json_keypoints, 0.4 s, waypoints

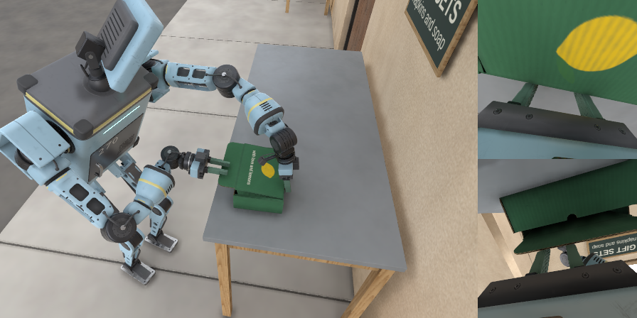R 489 129 112, 94 34 -11, -34 94 1, 30. L 706 228 58, 18 7 -98, -35 94 0, 70. Base. Camera 922 -547 973, -34 61 -71, 87 48 0
{"right": {"points": [376.4, 88.6, 124.6, 497.2, 105.4, 111.7, 480.2, 152.7, 112.0]}, "left": {"points": [684.7, 219.7, 175.8, 690.1, 269.9, 58.0, 721.8, 185.9, 57.9]}, "base": [0.0, 0.0, 0.000]}

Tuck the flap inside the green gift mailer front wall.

{"right": {"points": [375.9, 88.3, 108.2, 496.6, 105.0, 95.0, 479.7, 152.3, 95.4]}, "left": {"points": [684.8, 219.6, 175.9, 689.8, 269.7, 58.2, 722.3, 186.0, 58.1]}, "base": [0.0, 0.0, -0.001]}
